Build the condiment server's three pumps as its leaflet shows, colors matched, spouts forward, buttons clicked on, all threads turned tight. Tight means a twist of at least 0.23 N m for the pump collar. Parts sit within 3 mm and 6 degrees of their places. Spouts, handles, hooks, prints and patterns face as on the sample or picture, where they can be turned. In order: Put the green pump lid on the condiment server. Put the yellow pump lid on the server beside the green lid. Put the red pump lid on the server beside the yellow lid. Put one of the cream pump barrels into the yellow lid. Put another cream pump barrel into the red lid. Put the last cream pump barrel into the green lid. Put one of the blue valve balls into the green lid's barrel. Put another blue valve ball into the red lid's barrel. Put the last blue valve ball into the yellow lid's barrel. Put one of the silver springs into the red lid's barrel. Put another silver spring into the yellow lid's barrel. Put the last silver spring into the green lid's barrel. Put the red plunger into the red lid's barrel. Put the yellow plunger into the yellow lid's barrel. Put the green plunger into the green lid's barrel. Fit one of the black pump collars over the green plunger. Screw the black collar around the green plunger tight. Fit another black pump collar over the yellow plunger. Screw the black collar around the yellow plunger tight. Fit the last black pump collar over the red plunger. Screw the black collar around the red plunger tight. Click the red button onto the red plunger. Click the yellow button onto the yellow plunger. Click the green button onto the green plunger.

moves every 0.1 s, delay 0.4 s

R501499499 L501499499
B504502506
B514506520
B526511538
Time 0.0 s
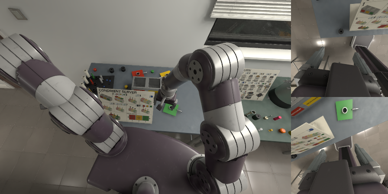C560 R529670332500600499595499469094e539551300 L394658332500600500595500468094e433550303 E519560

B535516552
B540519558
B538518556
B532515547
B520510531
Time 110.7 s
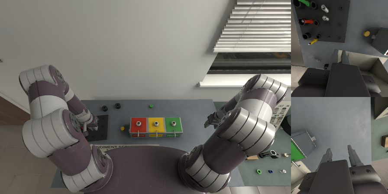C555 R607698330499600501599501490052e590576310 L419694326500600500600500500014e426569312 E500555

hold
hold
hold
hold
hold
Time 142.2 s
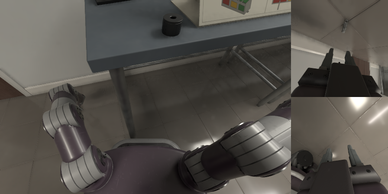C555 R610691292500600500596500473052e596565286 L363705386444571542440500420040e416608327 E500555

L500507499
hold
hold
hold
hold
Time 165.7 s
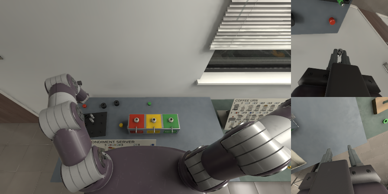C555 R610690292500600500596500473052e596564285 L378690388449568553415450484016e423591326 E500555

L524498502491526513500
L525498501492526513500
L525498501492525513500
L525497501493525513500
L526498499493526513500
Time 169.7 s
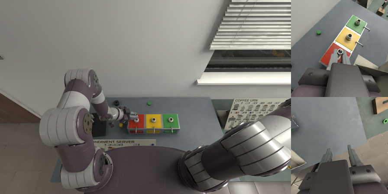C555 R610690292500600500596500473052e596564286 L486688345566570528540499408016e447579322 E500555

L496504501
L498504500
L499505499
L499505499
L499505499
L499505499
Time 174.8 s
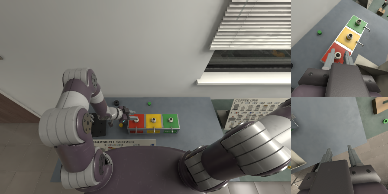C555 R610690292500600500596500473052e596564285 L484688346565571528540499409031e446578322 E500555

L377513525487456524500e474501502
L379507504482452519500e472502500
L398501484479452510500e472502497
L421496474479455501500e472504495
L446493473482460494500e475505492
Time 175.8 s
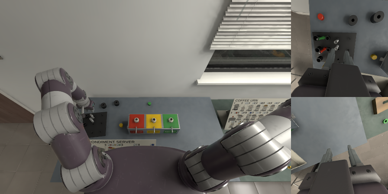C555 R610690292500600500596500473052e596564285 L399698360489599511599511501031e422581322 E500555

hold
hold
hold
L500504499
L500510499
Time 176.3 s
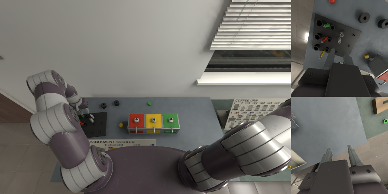C555 R610690292500600500596500473052e597564285 L395696355500600500597500526031e417582321 E500555

L500519499
L500527499
L500532499
L500531499501500500500
L500522499
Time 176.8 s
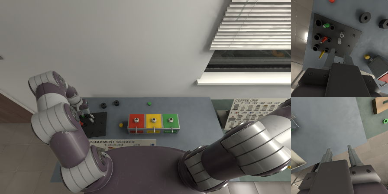C555 R610690292500600500596500473052e596564286 L395699356500600500597500526031e416584321 E500555

L500512499
L500505499
hold
hold
hold
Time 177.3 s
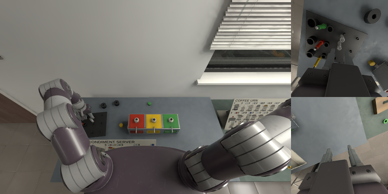C555 R610690292500600500596500473052e596564285 L395713355500600500596500526031e414596324 E500555

L500503499
L500508499
L500514499
L500518499
L500516499
L500511499
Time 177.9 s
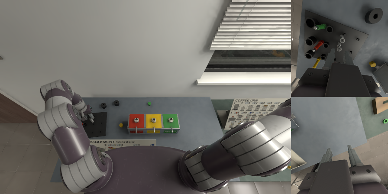C555 R610690292500600500596500473052e596564285 L395716355500600500597500526031e414598324 E500555

L500505499
hold
hold
L500499499500500500481
hold
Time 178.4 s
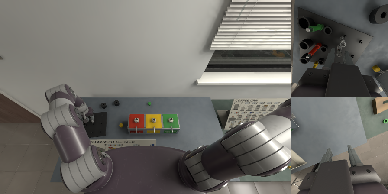C555 R610690292500600500596500473052e596564285 L395723355500600500597500526031e414606325 E500555

hold
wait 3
L500493499
L500485499
L503474499
L508466498
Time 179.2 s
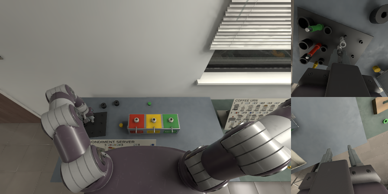C555 R610690292500600500596500473052e596564285 L395724355500600500597500526016e414606325 E500555

L521464497500501500500
L536468496500502500500
L547474495500503500500
L553480494499504499500
L555483494499504499500
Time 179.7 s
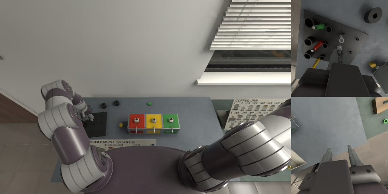C555 R610690292500600500596500473052e597564285 L397714355500600501597500526016e415596324 E500555

L555484494500503499500
L555485494500503499500
L555485493499504499500
L555485494499504499500
L554485494500503499500
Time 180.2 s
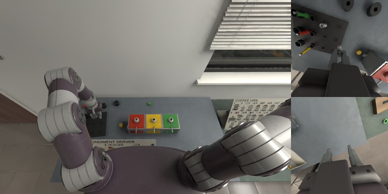C555 R610690292500600500596500473052e596564285 L421701353499600501598501521016e431580325 E500555

L554485494500503499500
L555485494500504499500
L556485494500504499500
L555485494500503499500
L555485494500503499500
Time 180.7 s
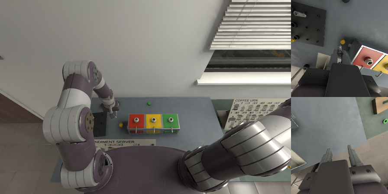C555 R610690292500600500596500473052e596564285 L450693351499600501599501515016e451571323 E500555

L555484495499504499500
L554485495499504499500
L555485495500503499500
L554490494500503499500
L551496494500503499500
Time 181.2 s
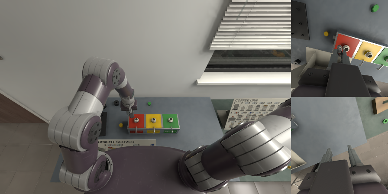C555 R610690292500600500596500473052e596564286 L479685348499600501600501509016e470565317 E500555

L541509496500503499500
L529520497
L515522498
L505516499
L500508499
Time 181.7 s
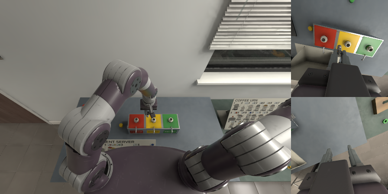C555 R610690292500600500596500473052e596564286 L508679346499600501600501503016e486565312 E500555

hold
L499500499
hold
hold
L499501499
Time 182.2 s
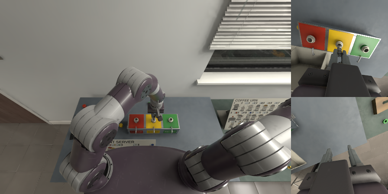C555 R609690292500600500596500473052e595564285 L516688345500600500600500501016e492573314 E500555

L499502499
L499504500
L499504500
L499505499
L499505498
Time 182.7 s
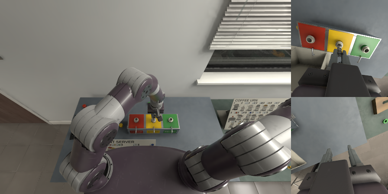C555 R609690292500600500596500473052e596564286 L516689345499600500600501501016e492573314 E500555

L499505499
L499505499
L499505499
L499505499
L499505499
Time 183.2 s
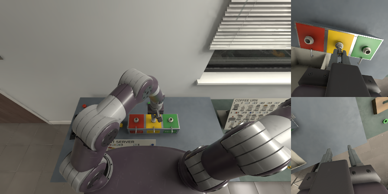C555 R609690292500600500596500473052e596564286 L516691345499600500600501501016e493575315 E500555

L499505499
L499504499
L499504499
L499505499
L499505499
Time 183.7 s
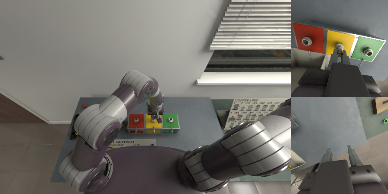C555 R609690292500600500596500473052e596564286 L516695345499600500600501501016e493578316 E500555

L499505500
L499505500
L499505499
L499504499500500500515
hold
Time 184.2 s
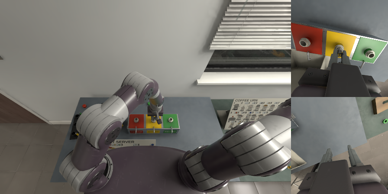C555 R609690292500600500596500473052e596564286 L516698345499600500600501501016e494580316 E500555

hold
hold
hold
hold
L499494499
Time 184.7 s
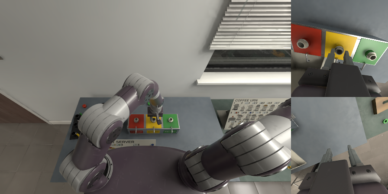C555 R609690292500600500596500473052e596564285 L516700345499600500600501501031e494582317 E500555

L499487499
L495479499
L489475501500500499500
L476480503
L463489505
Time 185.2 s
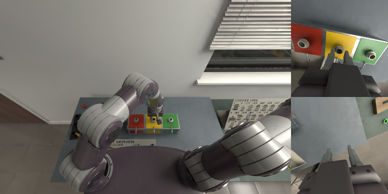C555 R609690292500600500596500473052e596564285 L516698345499600500600501501031e494582317 E500555

L453498506
L448505506
L447509507
L447510507
L446511507
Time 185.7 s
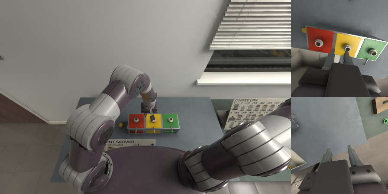C555 R609690292500600500596501473052e595564286 L504689347501600501600499501031e487572317 E500555

L446511507
L447510507
L446510508
L446511507
L446511507
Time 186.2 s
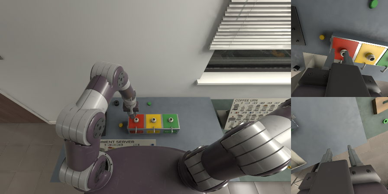C555 R610690292500600500596501473052e596564285 L476695351501600500600499501031e470573323 E500555

L447510507
L446510507
L447511507
L446511508
L446510508500501501500
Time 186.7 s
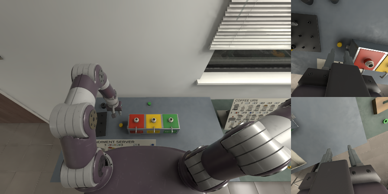C555 R610690292500600500596501473052e596564285 L448700356501600500600499501031e451578327 E500555

L446510507
L446511508
L448512508
L453512506
L460512505
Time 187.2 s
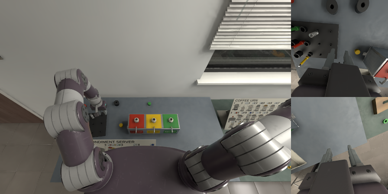C555 R610690292500600500596500473052e596564285 L420706360501600500600499500031e432586328 E500555

L473511504
L485510502
L494506500
hold
hold
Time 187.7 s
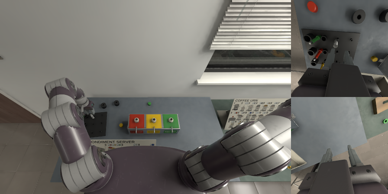C555 R610690292500600500596500473052e596564285 L398712363501600500600499500031e417598327 E500555

hold
hold
L500503500
L500508500
L500515499
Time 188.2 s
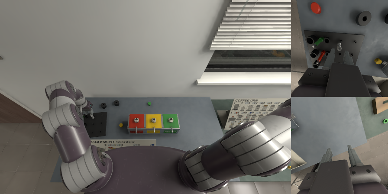C555 R610690292500600500596500473052e596564285 L394714364500600500600500500031e415602327 E500555

L500519499
L499517499
L499511500
L500505499
hold
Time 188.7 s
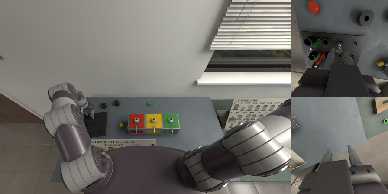C555 R610690292500600500596500473052e596564285 L394719364500600500600500500031e415605327 E500555

hold
L500499499500500499481
hold
hold
hold
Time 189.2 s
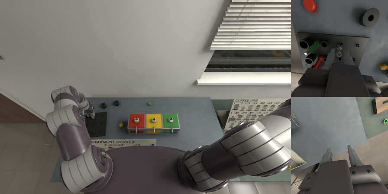C555 R610690292500600500596500473052e596564285 L394724364500600500600500500031e415611328 E500555

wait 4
L501499499
hold
hold
hold
L500493499
L500486499
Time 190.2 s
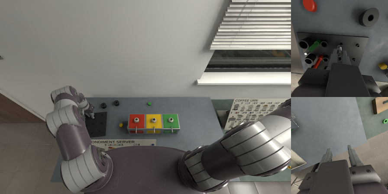C555 R610690292500600500596500473052e596564285 L394724364501600500600499500016e415611327 E500555

L502479500
L507475500
L520476501500500500500
L535480501
L546484503
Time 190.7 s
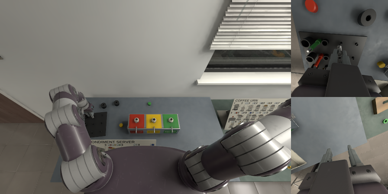C555 R610690292500600500596500473052e596564285 L394720364500600500600500500016e415608327 E500555

L552487503
L555488503
L554488504
L555488503
L554488504
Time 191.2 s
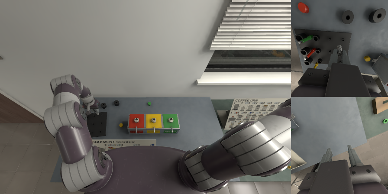C555 R610690292500600500596500473052e596564285 L410709365500600500600500500016e423595329 E500555

L554488504500500500500
L554488503
L555488503
L555489504
L554489504
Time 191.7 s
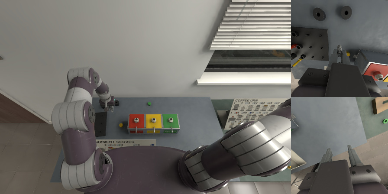C555 R610690292500600500596500473052e596564285 L437704367500600500600500500016e442587332 E500555

L554488503
L554488502
L555488500
L554488497
L554488495
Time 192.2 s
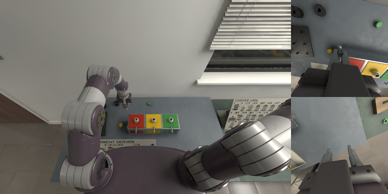C555 R610690292500600500596500473052e596564285 L468697370499600500600501500016e461583331 E500555

L554488491
L553488488
L552488484
L550488480
L548489476
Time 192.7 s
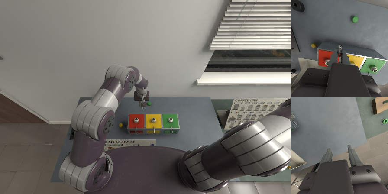C555 R610690292500600500596500473052e596564285 L497691369499600500600501500016e478581327 E500555

L546489472
L546490470
L544493471
L539501474
L531508478
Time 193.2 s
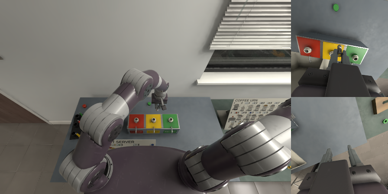C555 R609690292500600500596500473052e596564285 L525685359499600500600501500016e493579320 E500555

L519512487
L507512494
L501507497
hold
L499499499
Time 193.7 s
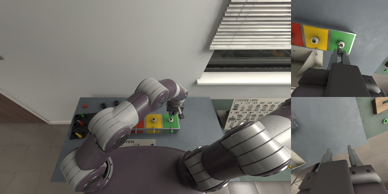C555 R609690292500600500596500473052e595564286 L545685346499600500600501500016e505582311 E500555

hold
hold
hold
hold
L498499500
hold
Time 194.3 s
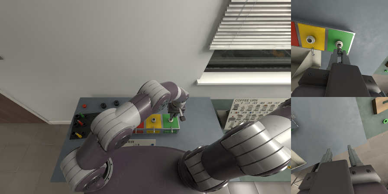C555 R609690292500600500596500473052e595564286 L546688345500600500600500500016e507584311 E500555

L498499499
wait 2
L499500499
L499502499
L499504499
L499504499
L499504499
L499505499
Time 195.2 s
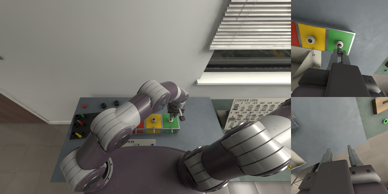C555 R609690292500600500596500473052e595564286 L546688345500600500600500500016e507584311 E500555

L499505499
L499505499
L499505499
L499505499
L499504499
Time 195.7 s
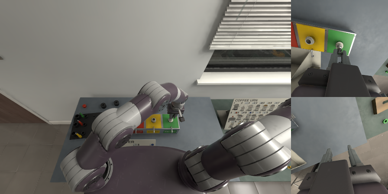C555 R609690292500600500596500473052e595564286 L546691345500600500600500500016e507586311 E500555

L499504499
L499505499
L499505499
L499505499
L499504499
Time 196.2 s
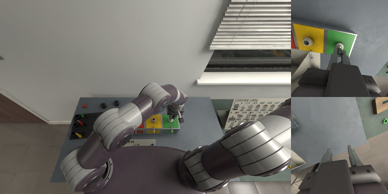C555 R609690292500600500596500473052e595564285 L546694345500600500600500500016e508589312 E500555

L499504499
L498505499
L499505499
L499504500500500500515
L499502500
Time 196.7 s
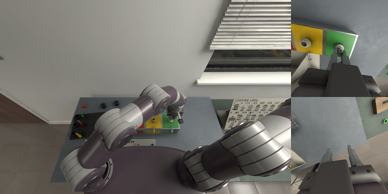C555 R609690292500600500596500473052e595564285 L546697345500600500600500500016e508591312 E500555

hold
hold
hold
hold
L499493499
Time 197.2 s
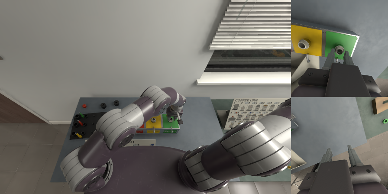C555 R609690292500600500596500473052e595564285 L546700345500600500600500500031e509593313 E500555

L498487499
L492482499
L482483499500500500495
L467487500
L453494500
L445499500
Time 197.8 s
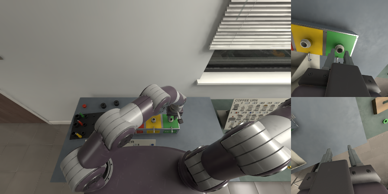C555 R609690292500600500596500473052e595564285 L545697345500600500600500500031e508591312 E500555

L442501500
L442502499
L442502499
L442502500
L442502500
